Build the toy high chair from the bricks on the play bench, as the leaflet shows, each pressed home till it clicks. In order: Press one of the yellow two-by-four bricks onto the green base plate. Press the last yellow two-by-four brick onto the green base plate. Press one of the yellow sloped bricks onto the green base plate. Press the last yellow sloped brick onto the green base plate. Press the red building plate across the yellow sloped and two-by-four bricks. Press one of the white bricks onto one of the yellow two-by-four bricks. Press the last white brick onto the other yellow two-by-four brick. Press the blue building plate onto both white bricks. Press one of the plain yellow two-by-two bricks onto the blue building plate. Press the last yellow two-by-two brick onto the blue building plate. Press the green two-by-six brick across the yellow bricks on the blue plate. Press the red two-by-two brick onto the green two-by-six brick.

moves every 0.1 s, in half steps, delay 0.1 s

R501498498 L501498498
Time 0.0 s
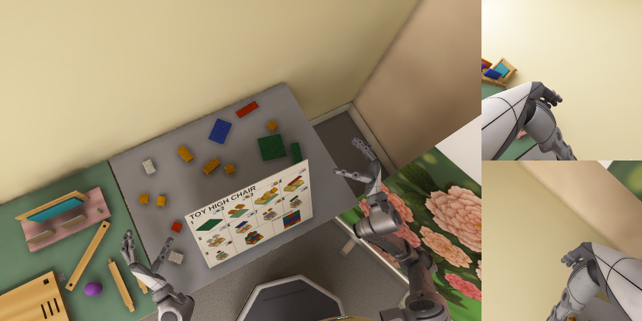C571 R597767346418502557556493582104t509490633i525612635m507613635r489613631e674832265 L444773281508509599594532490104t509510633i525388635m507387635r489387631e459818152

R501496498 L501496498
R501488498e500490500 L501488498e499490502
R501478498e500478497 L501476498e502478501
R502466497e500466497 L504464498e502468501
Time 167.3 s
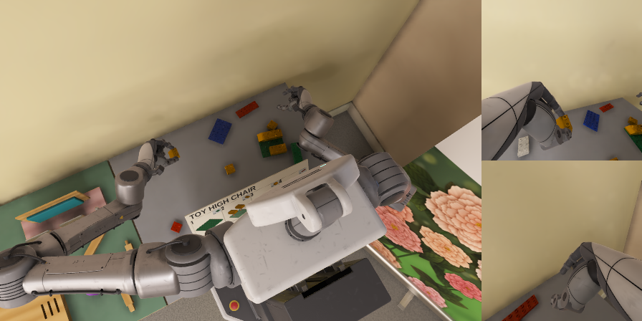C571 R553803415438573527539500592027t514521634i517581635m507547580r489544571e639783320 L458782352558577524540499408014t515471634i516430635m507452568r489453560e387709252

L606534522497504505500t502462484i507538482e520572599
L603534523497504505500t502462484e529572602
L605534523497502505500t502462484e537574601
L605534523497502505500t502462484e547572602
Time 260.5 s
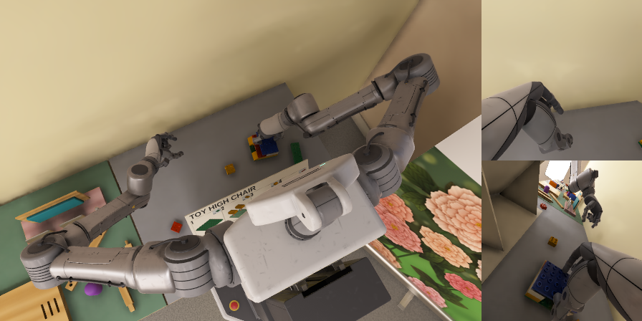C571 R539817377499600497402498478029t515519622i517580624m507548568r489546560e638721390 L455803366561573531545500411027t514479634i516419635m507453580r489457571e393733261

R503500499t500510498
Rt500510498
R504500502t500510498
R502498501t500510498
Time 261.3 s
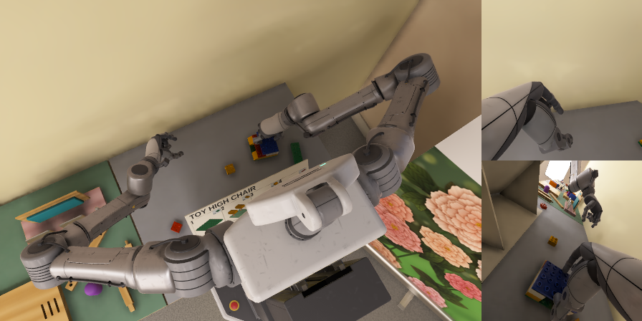C571 R539817377499600497402498478029t515519622i517580624m507548568r489546560e638721390 L455803366561573531545500411027t514479634i516419635m507453580r489457571e393733261

R502510496t499510498
R502516496t499510498
R502522496t499510498
R502526496t499510499
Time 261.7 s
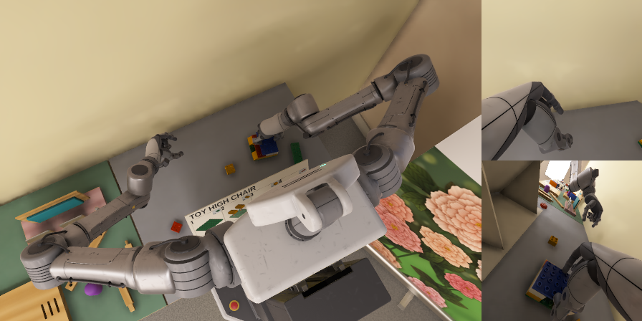C571 R539818377499600498402498478029t515519621i517580623m507548568r489546560e638722390 L455803366561573531545500411027t514479634i516419635m507453580r489457571e393733261

R504522497499500502500t500511500
hold
hold
R504514497t501509501i501493499
R505506498t500503500i500498500
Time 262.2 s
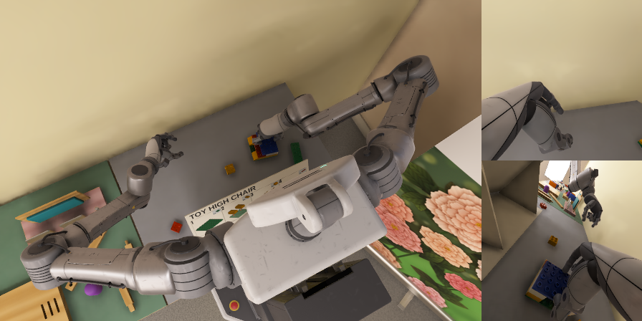C571 R538818377498600497402497478030t514517620i517579622m507548568r489546560e638723390 L455803366561573531545500411027t514479634i516419635m507453580r489457571e393733261

R504500497499500497500t500499500i500501500
R504496497t500499501
Rt500498501i500501500
Rt500498502i500501500
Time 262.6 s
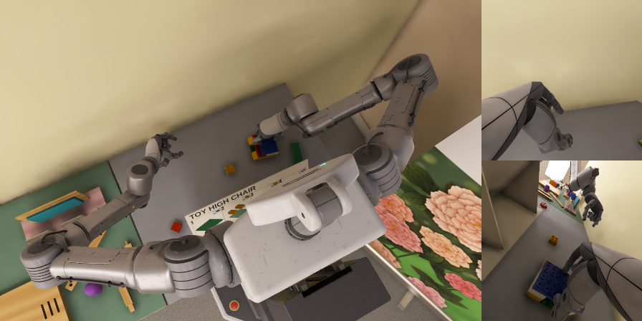C571 R539818377499600497402499478030t514517621i517580622m507548568r489546560e637722390 L455804366561573530545500411027t514479634i516419635m507453580r489457571e393733261

Rt499497503i499503502
Rt500499501i500502502
Rt500498501
Rt499498501
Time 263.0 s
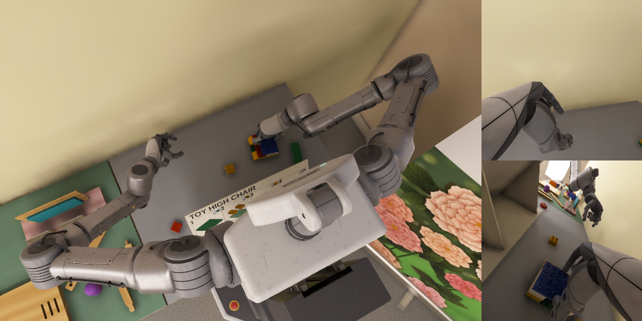C571 R539817377499600497402499478033t514516623i516583624m507548568r489546560e637722390 L455803366561573531545500411027t514479634i516419635m507453580r489457571e393733261

R501496498 L504498500t500501500i500499500
R502478501 L521494508500502500500
R503452508i500502502m500499502r500499502 L544490520500504500500
R504426522t500501501m500499506r500499506e498420517 L570494535500514500500e510506570
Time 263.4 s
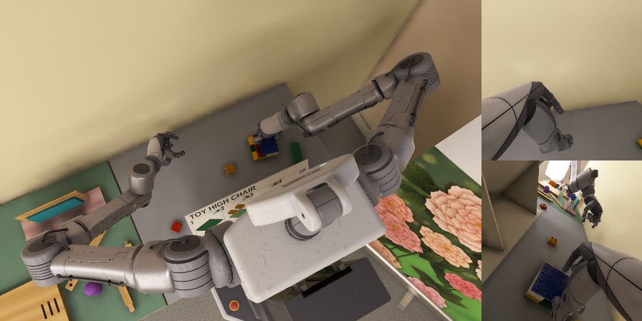C571 R539815377499600497402499479035t514514624i517583624m507548568r489546560e638720390 L458803367561573530544500410028t514480634i516419635m507453580r489457571e393733262

R507408535m500500506r500499506e495392520 L588502544500526500500e517508591
R509400545i499501501m500500507r500499506 L596506550500534500500e524506604
R511398550m500500506r500499505 L596506550500538500500e529502606
R511400555i500501500r500499504 L590506548502538501500e535500605
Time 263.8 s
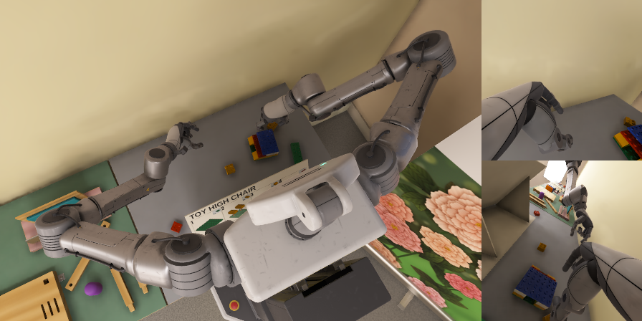C571 R540796386499600497402498479035t514515625i516585627m507547576r489544568e638701393 L476804377566573518526500403028t514480634i516418635m507453580r489457571e396735279

R509402554m499500503r500499503 L586506543502538501500
R508406551 L584506542500538500500
R508412547m500500501 L581504543500538500500
R507430535 L581506543500540500500
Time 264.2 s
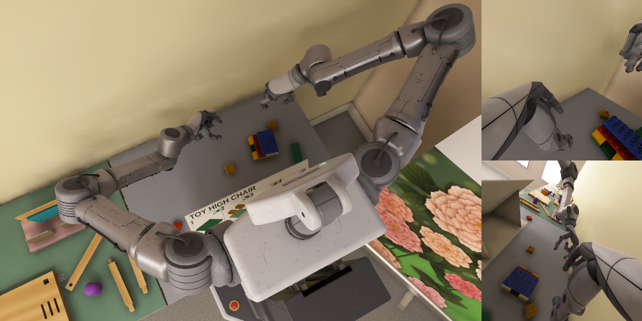C571 R542776397498600497402498479035t514515625i516586627m506547580r489543571e636676392 L495806386569573499498500400028t514480634i516418635m507453580r489457571e404735300

R504450522 L581506543500540500500
R501474512 L583508544500538500500
L588508544500538500500
L592512544502538501500e605512584
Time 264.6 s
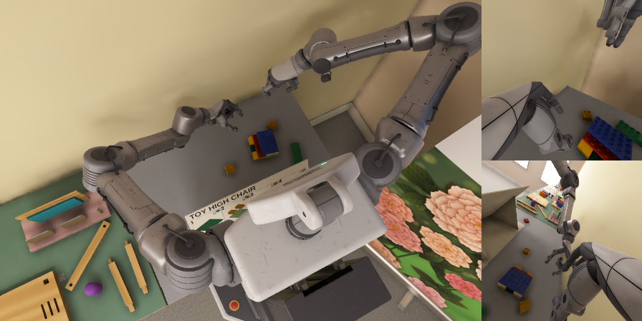C571 R543768402499600497402498478035t514515625i516586627m507547580r489543571e639671389 L512808394566572479469500405028t514480634i516418635m507453580r489457571e418733320

L597514544502536501500
L595520539500532500500
L587524532500526500500
L560526519502516501500
